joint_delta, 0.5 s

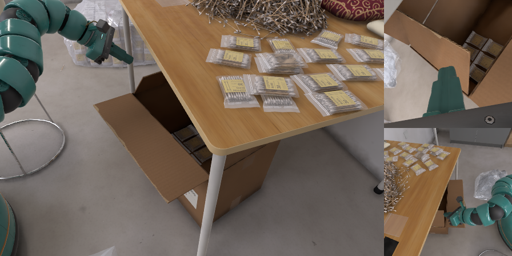R joints -12 4 30 29 17 -35 -81, 662 -356 462, 49 -58 -65, -87 -32 -37, 0. Torso joints 264. Camera 23 -804 900, 69 24 -69, 38 -92 6

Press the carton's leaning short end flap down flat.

R468496500484485516507500
